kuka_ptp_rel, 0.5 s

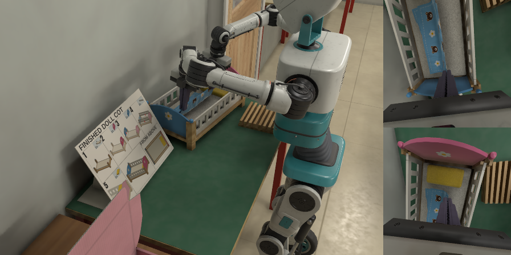R joints 95 41 -98 102 -94 82 -17, 493 -186 150, 12 -2 -99, -97 20 -12, 2. L joints 103 12 -111 78 -79 71 -38, 537 33 151, 12 -3 -99, -97 20 -12, 2. Torso joints 394. Base. Camera -108 1382 1103, 33 -74 -58, -91 -41 0

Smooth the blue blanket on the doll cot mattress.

R: PTP_REL {A1 5.82, A2 -2.76, A3 1.40, A4 -9.12, A5 2.19, A6 2.41, A7 -6.82}
R: GRIP(3.7)
L: PTP_REL {A1 2.38, A2 -4.32, A3 3.87, A4 -12.63, A5 1.24, A6 4.41, A7 -7.56}
L: GRIP(3.7)
SET_torso({t1 0.8})
